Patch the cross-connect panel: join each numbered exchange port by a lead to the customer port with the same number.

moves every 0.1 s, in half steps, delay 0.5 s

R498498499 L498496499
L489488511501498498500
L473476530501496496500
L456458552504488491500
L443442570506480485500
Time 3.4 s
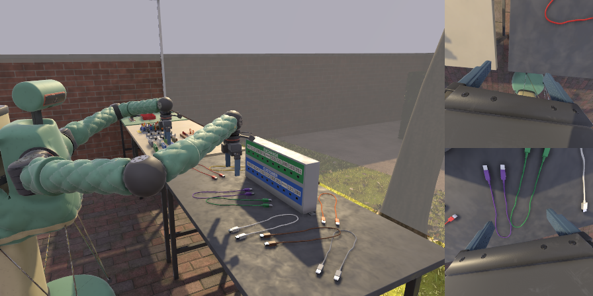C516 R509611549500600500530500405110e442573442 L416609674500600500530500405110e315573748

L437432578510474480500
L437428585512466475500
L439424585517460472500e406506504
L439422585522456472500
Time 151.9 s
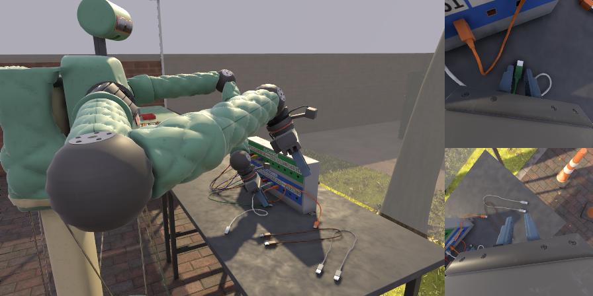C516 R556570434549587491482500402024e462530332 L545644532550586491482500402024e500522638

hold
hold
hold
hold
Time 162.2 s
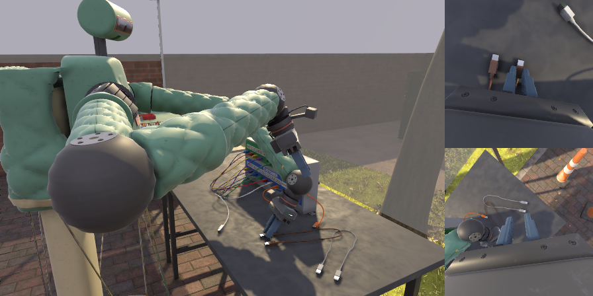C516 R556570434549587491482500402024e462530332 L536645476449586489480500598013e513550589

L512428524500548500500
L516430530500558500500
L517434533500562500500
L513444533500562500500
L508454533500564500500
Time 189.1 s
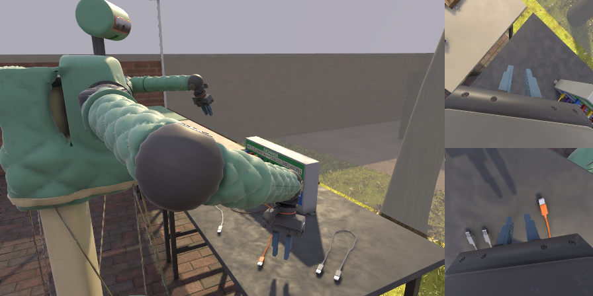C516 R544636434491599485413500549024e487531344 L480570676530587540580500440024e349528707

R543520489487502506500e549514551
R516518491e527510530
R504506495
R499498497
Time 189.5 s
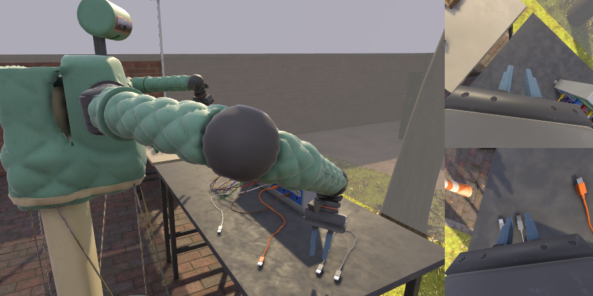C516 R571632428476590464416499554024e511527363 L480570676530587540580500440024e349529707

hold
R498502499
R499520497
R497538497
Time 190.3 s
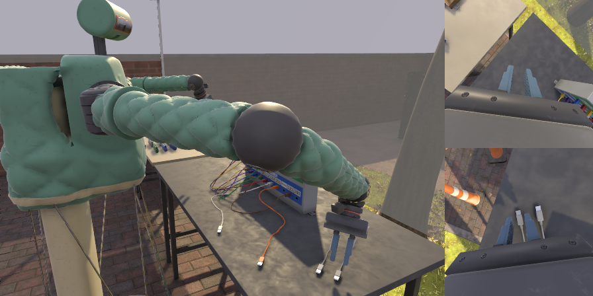C516 R580636426472586457417500555024e517529370 L480570676530587540580500440024e349529707

hold
hold
R498498499500500500476
hold
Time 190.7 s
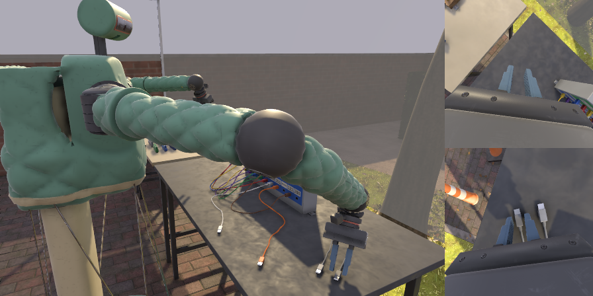C516 R580644426472586458417500555024e518532371 L480570676530587540580500440024e349529707

hold
hold
hold
hold
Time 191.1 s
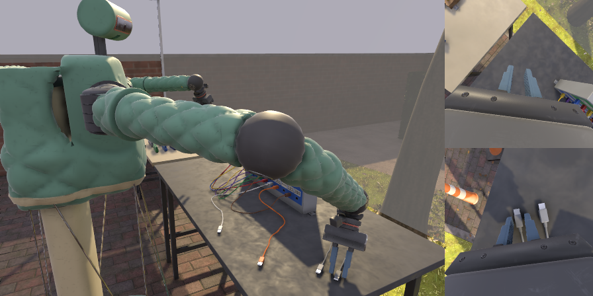C516 R580645425472586458417500555024e518532371 L480570676530587540580500440024e349529707

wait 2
R499470502500496500500
R500442506500490500500
R499426514500472500500e500468500 Le514480503
R498426523500454500500
R498428527499444502500
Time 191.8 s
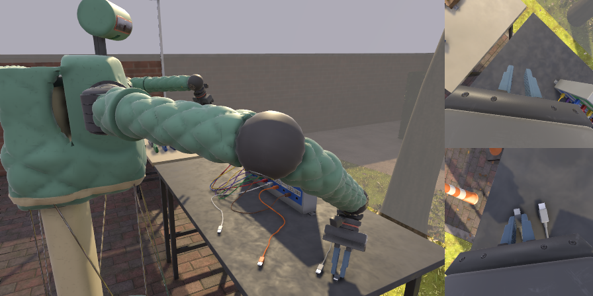C516 R580645425472586458417500555013e518532371 L480570676530587540580500440024e349529707

R498430532497440501500
R496438537498440499500
R493450545500442500500e505474509
R487464549500442500500
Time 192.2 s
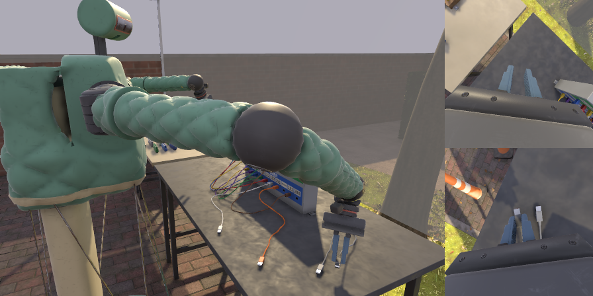C516 R580634428479586454410500543013e517528369 L480570676530587540580500440024e349529707

R484472556500440500500
R480482561500440500500
R478490567500440500500
R476496568500440500500e511506511
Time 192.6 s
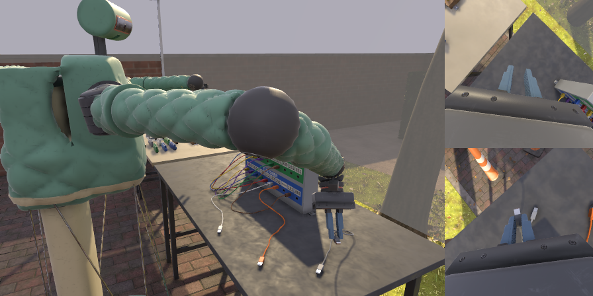C516 R579620435500586449400500500013e515522367 L480570676530587540580500440024e349529707

R473498569500440500500e510516508
R472500571502440501500e509516510
R474500571502440501500e512504513
R473502575500440500500e517498517
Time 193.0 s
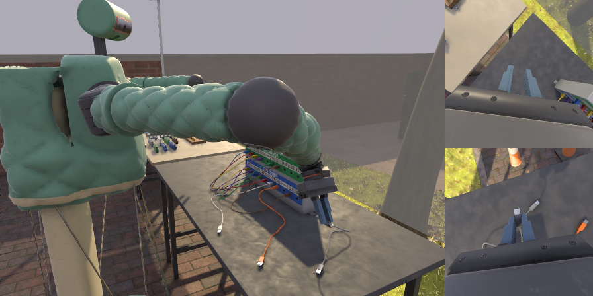C516 R576615448522586454410500457013e515518367 L480570676530587540580500440024e349529707

R473502580500442500500e522494521
R473510584502440501500e524502531
R476512589502438501500e527500534
R477518592500440500500e534500544
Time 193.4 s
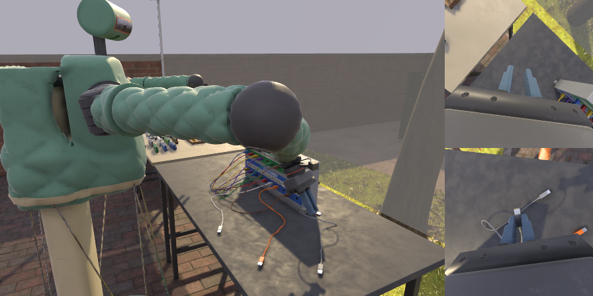C516 R571615463540586468437500422013e516520369 L480570676530587540580500440024e349529707

R476522598500440500500e539500548
R478528599502442501500e540506552
R482530605502442501500e544506562
R495536599502452501500e548508575
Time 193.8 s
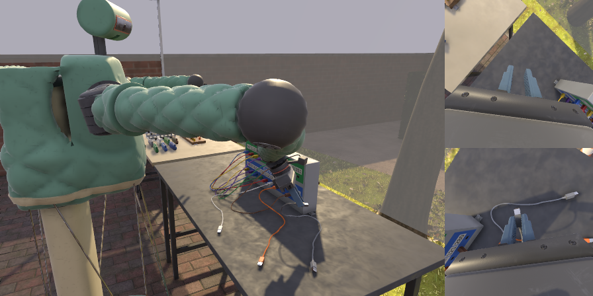C516 R566617481550586488477500403013e519519373 L480570676530587540580500440024e349529707

R509542592502464501500
R525540561502482501500
R532532534
R521516512
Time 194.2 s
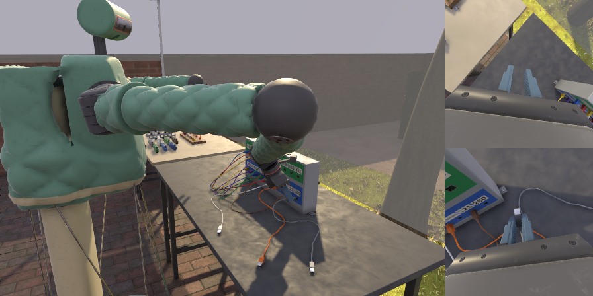C516 R561623505550586513526499403013e529520385 L480570676530587540580500440024e349529707

hold
hold
hold
hold
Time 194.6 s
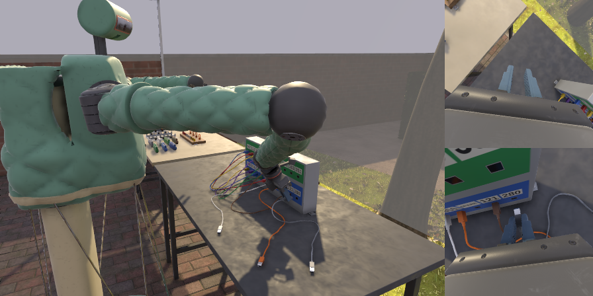C516 R564631519546586521542500409013e535522396 L480570676530587540580500440024e349529707

hold
R501500496
hold
R500498496
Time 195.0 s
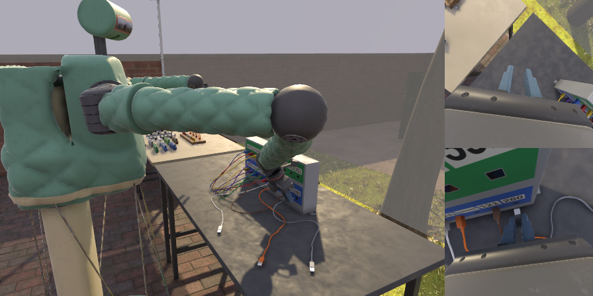C516 R566632520546586521541500409013e537523398 L480570676530587540580500440024e349529707

hold
hold
hold
R507496503
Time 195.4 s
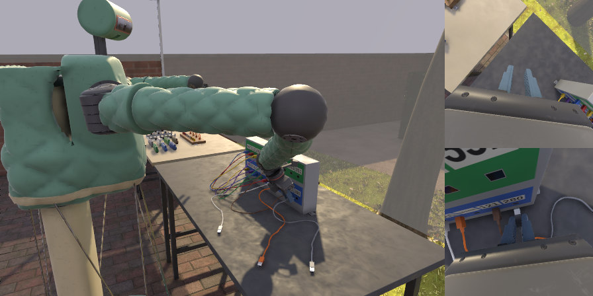C516 R566633520546586521541500409013e537523398 L480570676530587540580500440024e349529707

R515496506498498499500
R518498509
R517498507
R516496504
R516496504
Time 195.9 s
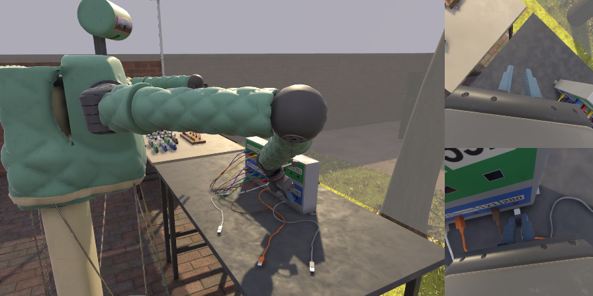C516 R567633521546586521541500409013e537523399 L480570676530587540580500440024e349529707

R517496505
R519496505
R516496504
hold
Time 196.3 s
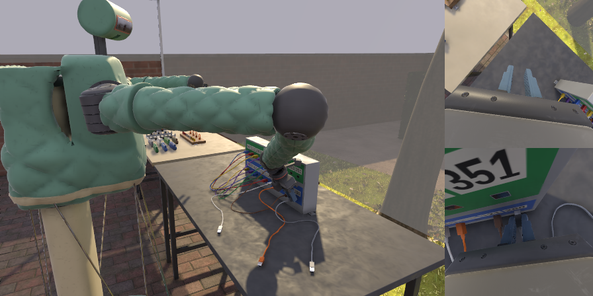C516 R570633522546586521542499409013e538523401 L480570676530587540580500440024e349529707

hold
R506498500e505500510
R499496497
R497496497
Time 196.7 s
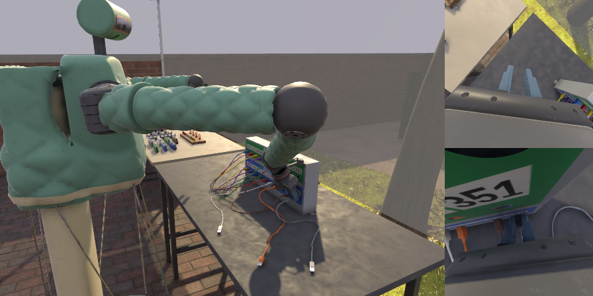C516 R572633523545587521542500409013e538523402 L480570676530587540580500440024e349528707

hold
hold
R499496497503500499511
hold
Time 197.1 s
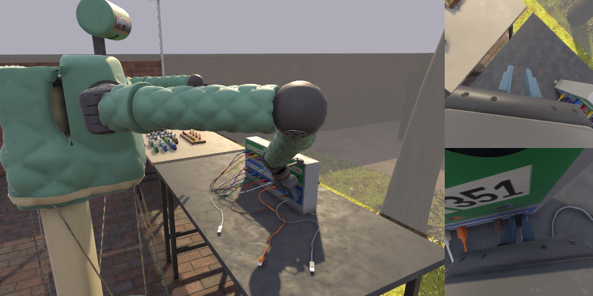C516 R572633523546587521542499409013e538522402 L480570676530587540580500440024e349528707

hold
hold
hold
hold
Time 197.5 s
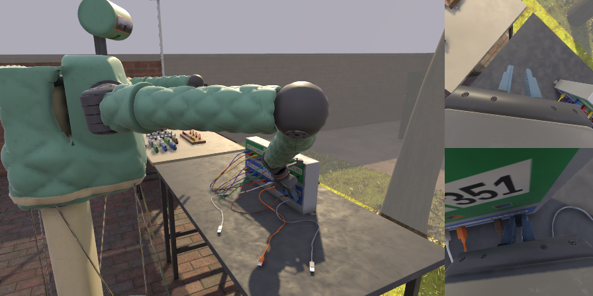C516 R572633523546586521542500409013e538522402 L480570676530587540580500440024e349529707

hold
hold
R497498497
hold
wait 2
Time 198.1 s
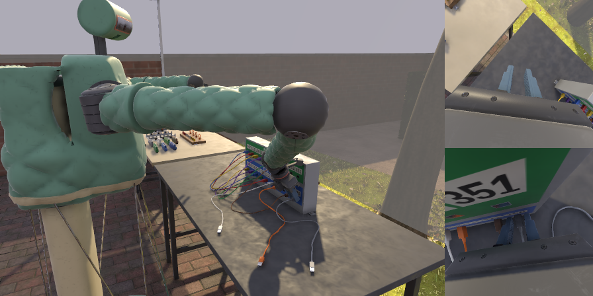C516 R572632523547586522542500409024e538522401 L480570676530587540580500440024e349529707

R488472493500502500500
R477444487500508500500
R478420485500524500500
R485412483500540500500e501462513
R494426472500552500500
R499448454500558500500
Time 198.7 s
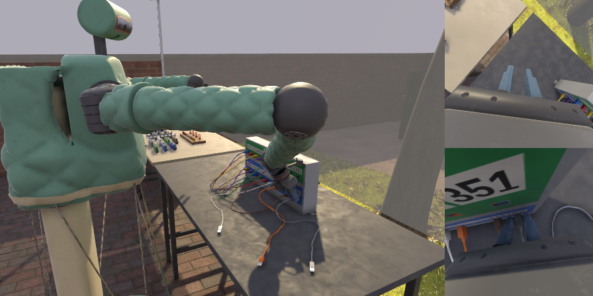C516 R572633523547586522542500409024e538523401 L480570676530587540580500440024e349529707

R500476434500558500500
R500490418500560500500
R496506406500560500500e490510481
R495514403498558499500
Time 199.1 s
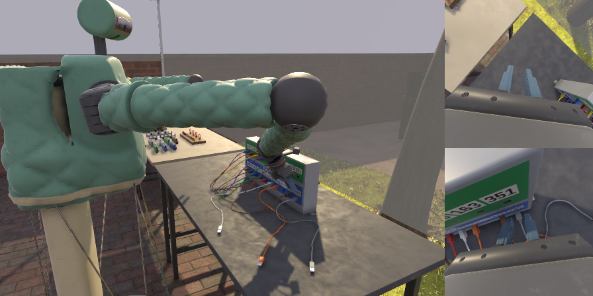C516 R568618520550586514527500404024e536516399 L479570676530587540580500440024e349529707

R496520400498558499500
R495524397500560500500
R493524396500560500500
R493522396500558500500e478518468
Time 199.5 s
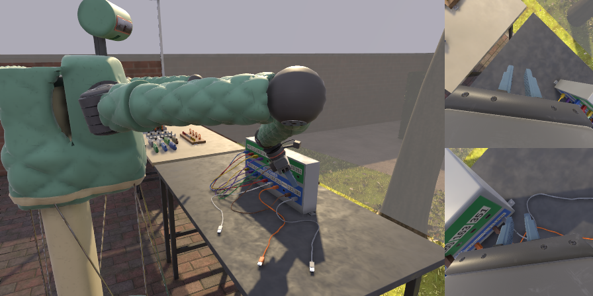C516 R568611507551586492484500401024e534515395 L480570676530587540580500440024e349529707

R493524396500560500500
R493522398500560500500
R491524398499560502500
R492522400500558500500
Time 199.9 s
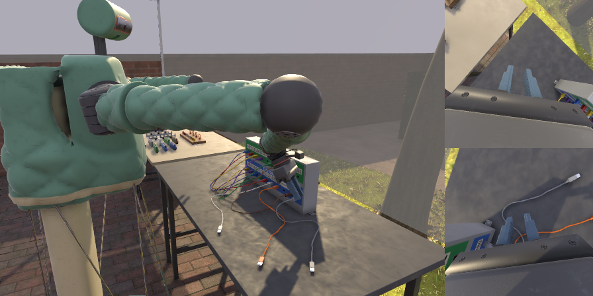C516 R567616486542586471443500418024e530519387 L480570676530587540580500440024e349529707

R491522402498558499500
R491522402498560499500e469514464
R492526411500554500500e474512473
R493530420500548500500
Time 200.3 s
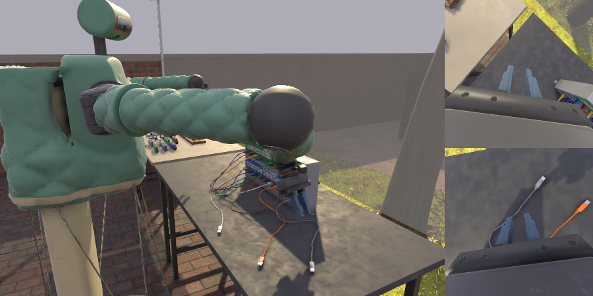C516 R566621465526586456413500450024e523523377 L480570676530587540580500440024e349529707

R493536446500532500500
R496536471500518500500
R498522488
hold
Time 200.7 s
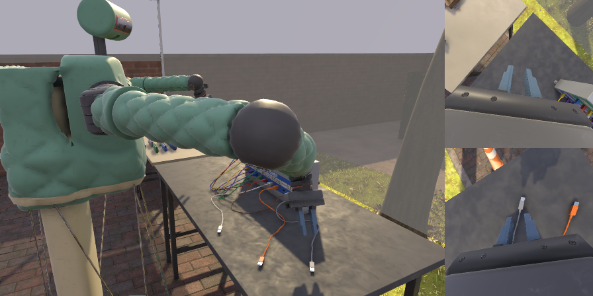C516 R564626444505586449400500491024e515527367 L480570676530587540580500440024e349529707

hold
hold
hold
hold
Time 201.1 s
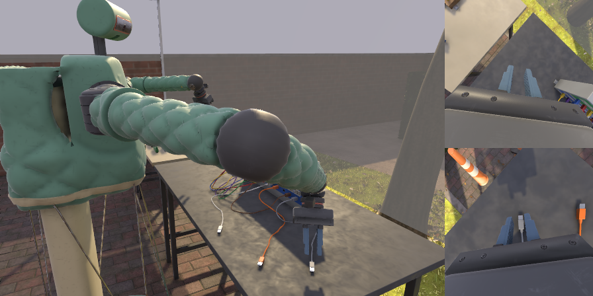C516 R564634432491586449401500517024e511530362 L480570676530587540580500440024e349529707

R499498502
hold
hold
hold
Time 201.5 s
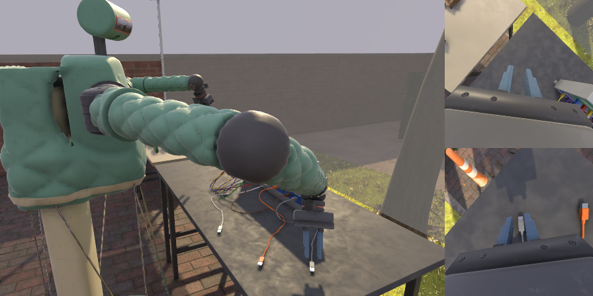C516 R563635432491586449402500517024e510531362 L480570676530587540580500440024e349529707

R500508504500508500500
R500518511500514500500
R501528513500514500500
R502534512500512500500
R502532507
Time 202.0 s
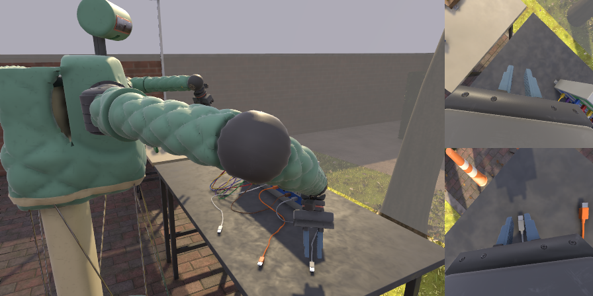C516 R564635432491586449401500517024e511531363 L480570676530587540580500440024e349529707

R497526501501504498500
R496514499
hold
hold
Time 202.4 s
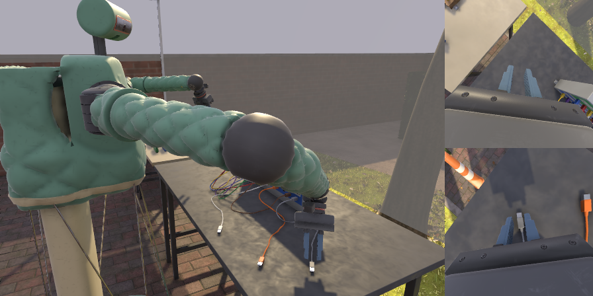C516 R564639434487586450403500524024e513532365 L480570676530587540580500440024e349529707

hold
R500498500500500500476
hold
R499498497
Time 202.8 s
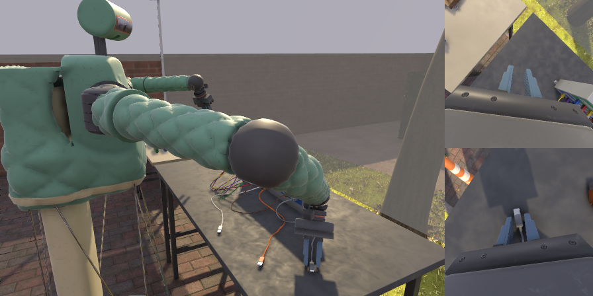C516 R564645435486586451404500528024e515535367 L480570676530587540580500440024e349529707

hold
hold
R498498499
hold
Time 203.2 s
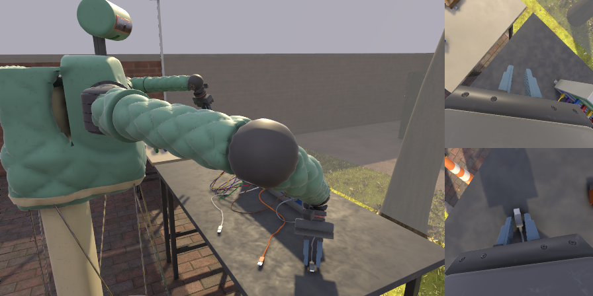C516 R564645435486586451404500528024e515535368 L480570676530587540580500440024e349529707

hold
R495472502500494500500e505484504
R489444506500486500500
R473434519500470500500
R458440531500452500500
R452444539500442500500
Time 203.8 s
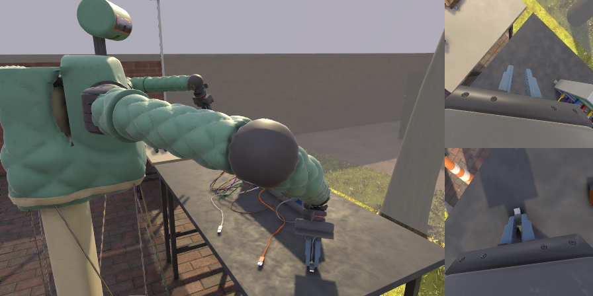C516 R564645435486586451404500528013e515535368 L480570676530587540580500440024e349529707

R453446544499438502500
R454450553499436502500e506476507
R457454560500438500500
R460456570500438500500
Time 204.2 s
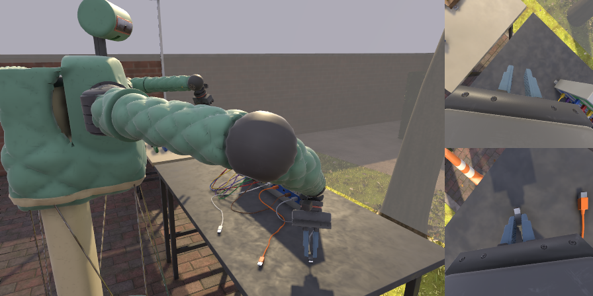C516 R562636437491586449401500517013e513531365 L480570676530587540580500440024e349529707

R463462573500438500500
R463460582500436500500
R463464584500438500500e532476534
R464464587500438500500e534474539
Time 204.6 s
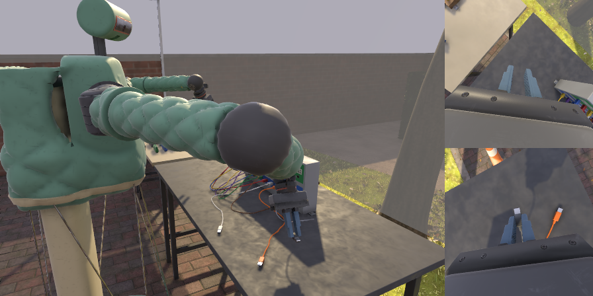C516 R552625447514586450404500472013e511527363 L480570676530587540580500440024e349529707

R466466586502440501500e529478535
R468466593502438501500e534478545
R473470597500438500500e540476552
R482474607500436500500e544472562
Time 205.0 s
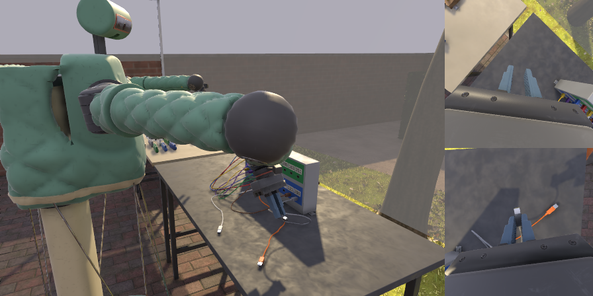C516 R544616463535585462426500432013e515523367 L480570676530587540580500440024e349528707

R493478616502438501500e545474567
R507482625502440501500e547476577
R520488630502442501500e547478587
R533494629502448501500e545482588
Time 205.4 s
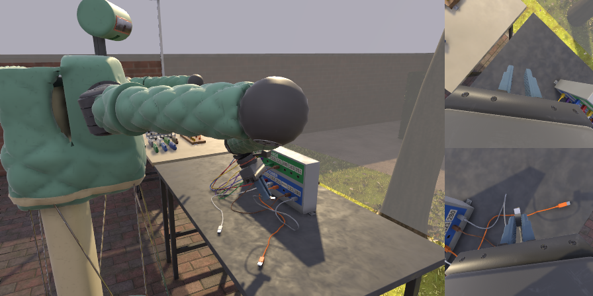C516 R537609482548586481464500407013e521518375 L480570676530587540580500440024e349529707

R548496620502456501500e538486584
R566502599502472501500e532492571
R580508575502486501500e526500564
R572516547e520510547
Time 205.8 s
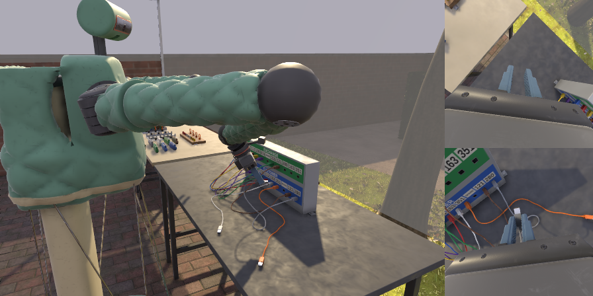C516 R536605511551586507514499401013e533511394 L480570676530587540580500440024e349528707

R556518526e515514532
R531512510e510512519
hold
R499498497501500498500
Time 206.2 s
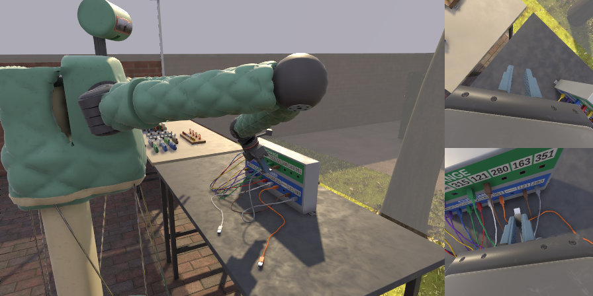C516 R545605533547586520540499408013e539508407 L480570676530587540580500440024e349529707

hold
R499498497
hold
hold
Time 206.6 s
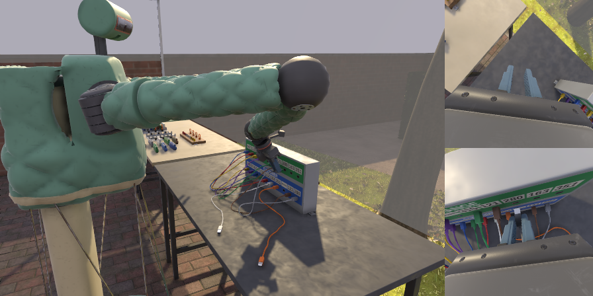C516 R557608540546586521542500409013e542510413 L480570676530587540580500440024e349528707

R500498496
hold
R498498495
hold
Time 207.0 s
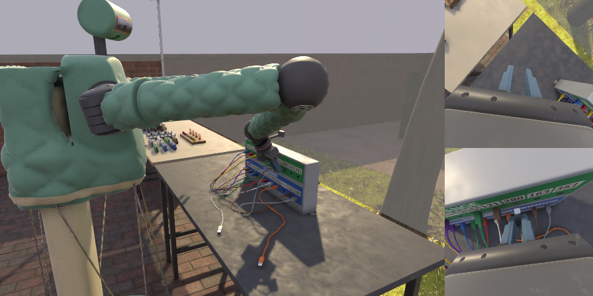C516 R557608541547586522542500409013e542510413 L480570676530587540580500440024e349529707

hold
hold
R507498503
R516498508501500498500
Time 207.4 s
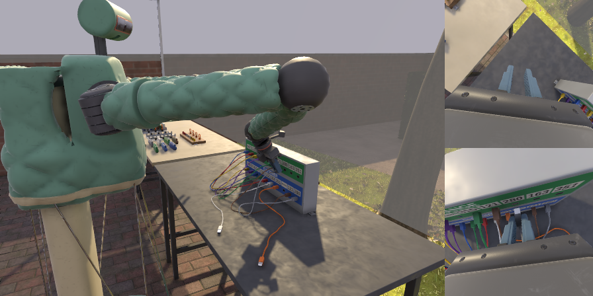C516 R557609540547586522542500409013e542510413 L480570676530587540580500440024e349529707

R518498509
R515496506
R516498504
R519498505
R519498505
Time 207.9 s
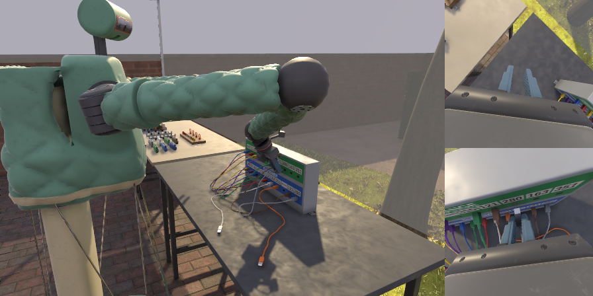C516 R558609540547586522542500409013e542510413 L480570676530587540580500440024e349529707

R522498509
R521498506
R516498504
hold
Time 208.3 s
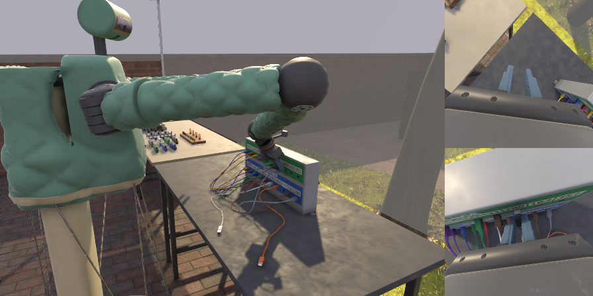C516 R561609542547586522542500409013e542510415 L480570676530587540580500440024e349529707

hold
R506498500
R499498497
hold
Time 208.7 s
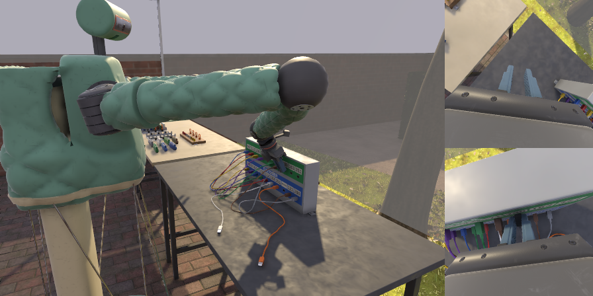C516 R562609543546586521542500409013e543510416 L480570676530587540580500440024e349528707

R499498497
hold
hold
R499498497501500498511
hold
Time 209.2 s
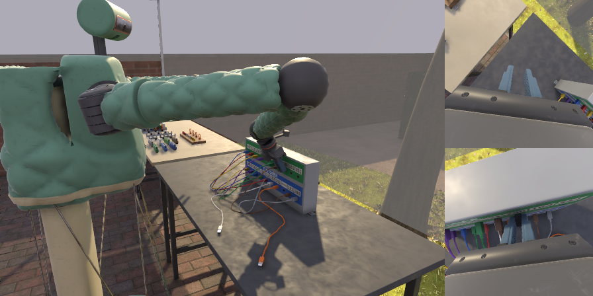C516 R562609543547586521542500409013e543510416 L480570676530587540580500440024e349528707

hold
hold
hold
hold
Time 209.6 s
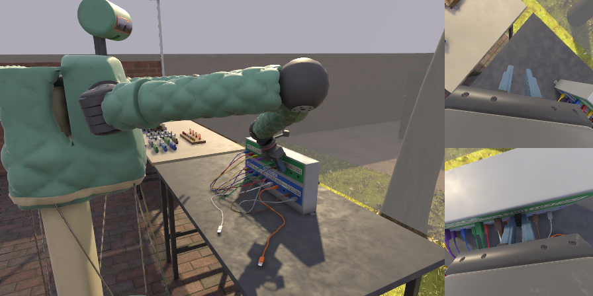C516 R562609543547585522542500409013e543511415 L480570676530587540580500440024e349529707

hold
hold
R498496499
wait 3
R481474488500506500500e499484504
R466452478500514500500
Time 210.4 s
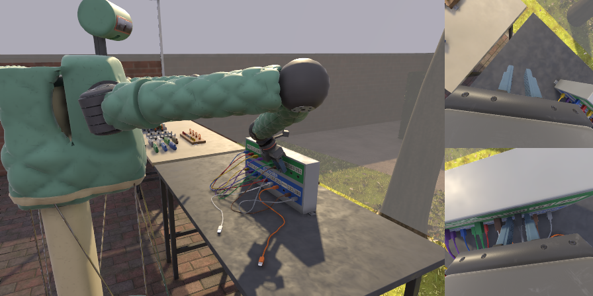C516 R562609543548585522542500409024e542511415 L480570676530587540580500440024e349529707

R456450465500532500500
R451466455500550500500
R451478451500560500500e508498523
R453486451499564502500e511500532
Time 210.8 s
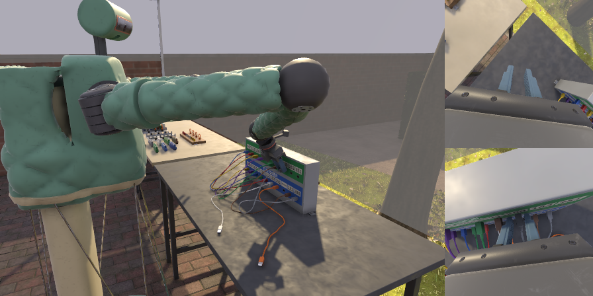C516 R561607542548585521540500409024e542509415 L480570676530587540580500440024e349529707

R451494451499564502500e512508530
R446502446500566500500e512516530
R443510443500564500500
R437518441500566500500
